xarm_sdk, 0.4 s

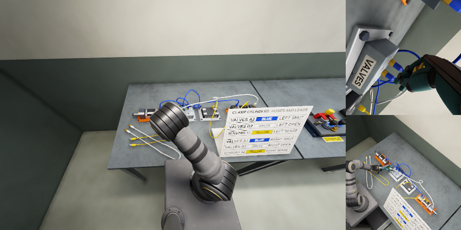R 485 54 945, 28 -93 -23, 96 28 0, 0, tips 13 47 100, 20 40 105, 4 35 100. Base. Camera 13 156 1543, 59 -3 -81, -6 -100 0
arm.set_servo_cartesian([485.3, 53.9, 945.0, 180.0, 76.6, 106.5])
arm.set_gripper_position(0)
arm.move_thumb(12.9, 47.2, 100.0)
arm.move_index(19.6, 40.2, 104.5)
arm.move_middle(4.2, 35.1, 100.2)
base.move(0.0, 0.0, 0.0)

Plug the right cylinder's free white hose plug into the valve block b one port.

arm.set_servo_cartesian([487.8, 10.4, 928.1, 178.9, 76.2, 113.9])
arm.move_thumb(15.7, 61.0, 91.4)
arm.move_index(15.6, 28.3, 98.9)
arm.move_middle(4.2, 32.3, 98.8)
